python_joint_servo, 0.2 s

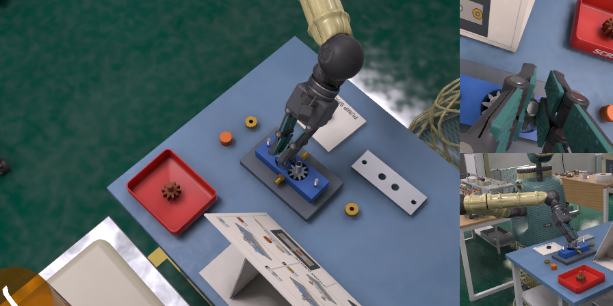R joints 112 39 85 122 -107 -69 -114, 707 4 113, 60 25 -76, 39 -92 0, 13. Torso joints 435. Camera 999 560 1360, -13 -43 -89, -93 38 -4
arm.servo_j([1.955, 0.689, 1.480, 2.131, -1.873, -1.208, -1.987])
arm.gripper.move(0.013)
torso.move(0.435)

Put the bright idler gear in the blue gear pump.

arm.servo_j([1.952, 0.691, 1.475, 2.134, -1.880, -1.204, -1.984])
arm.gripper.move(0.000)
